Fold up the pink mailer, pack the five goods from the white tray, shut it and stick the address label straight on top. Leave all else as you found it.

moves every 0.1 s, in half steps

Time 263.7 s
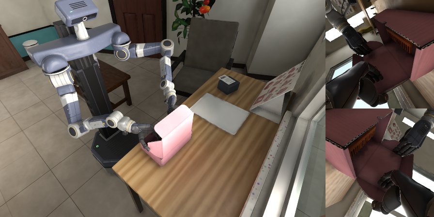C544 R489663360549521415587500550049t514515624i521579626m504579625r488580622l473581609e375685405 L527663403576521439563500578038t514488624i521436626m504434625r487433622l473431609e506622528

L497498505498510501500i500506500m500505500r500505500l500505500
L497500503500510500500i500506500m500505500r500505500l500505500
Rt501501500 L497498503500510500500i500506500m500505500r500505500l500505500
L499498504500508500500i500507500m500505500r500505500l500505500
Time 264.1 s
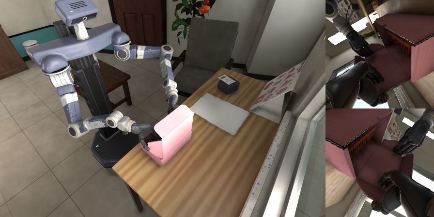C544 R489663360549521415587500550049t515515624i521579626m504579625r488580622l473581609e375685405 L527663404571521433569500573032t514488625i521443626m504440625r487439622l472438609e504635533

L501498504500506500500i500507500m500505500r500505500l500505500
L501498502m500505500r500506500l500505500
L499498502500502500500m500505500r500506500l500505500
L501498502500502500500m500505500r500505500l500505500
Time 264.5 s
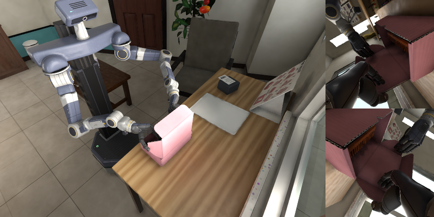C544 R489663360549521415587500550050t515514624i521579626m504579625r488580622l473581609e375685405 L527663404569521431571500571024t514487625i521451625m504446626r487446622l472444609e502643534

L501500502500502500500t501486499i500504499m500501499r501507500l500507500
L501500502t502473495i499510495m500502497
Rt500502500 L501498502500502500500t504461489i498517492m500505496
L501498502t504463485i498516491m500507495
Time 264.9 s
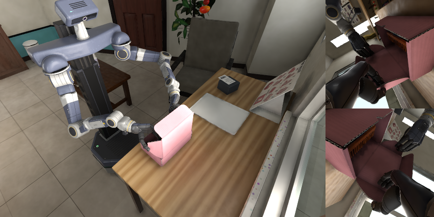C544 R489663360549521415587500550050t515514624i521579626m504579625r488580622l473581609e375685405 L528663405568521430572500570002t515471623i521458623m504450623r488453622l472451609e500646535

L501498502500502500500t503471488i498515491m500505497
Lt504469486i497520488m501508498
hold
Lm500507499
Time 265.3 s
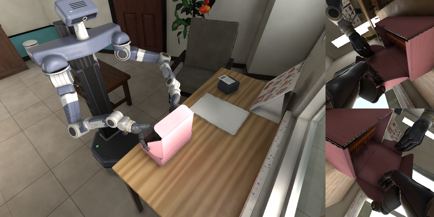C544 R489663360549521415587500550050t515514624i521579626m504579625r488580622l473581609e375685405 L528663405567521429572500569000t516468622i521456623m507455622r488453622l472451609e500648535

Lt504468486m498507498
hold
R475500517
R444500538500498500500
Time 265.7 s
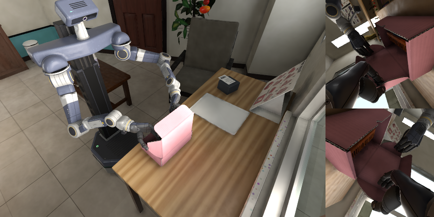C544 R485663363549521415587500550049t515515624i521579626m504579625r488580622l473581609e373686406 L529663405567521429572500569000t515469623i521457623m507456623r488453622l472451609e500648535

R446498524
R472498489t500499500 Lm499507496
R502500468
R519498464
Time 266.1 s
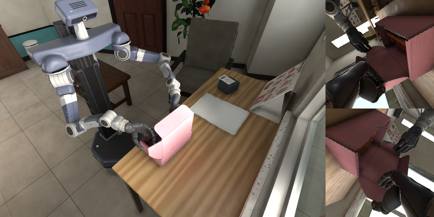C544 R482663361549521416586500551049t515515624i521579626m504579625r488580622l473581609e369687408 L528663405567521429572500569000t515469623i521457623m503456623r488453622l472451609e500648535

R531496475
R537498492
R535498507
R529498515499502498500
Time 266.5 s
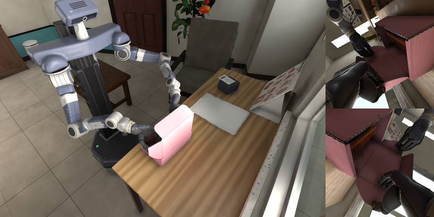C544 R489663360549521415587500550049t515515624i521579626m504579625r488580622l473581609e374684404 L528663405567521429572500569000t515469623i521457623m503456623r488453622l472451609e500648535

R520498522499506498500
R514500529500508500500
R508500523500506500500
R501498510
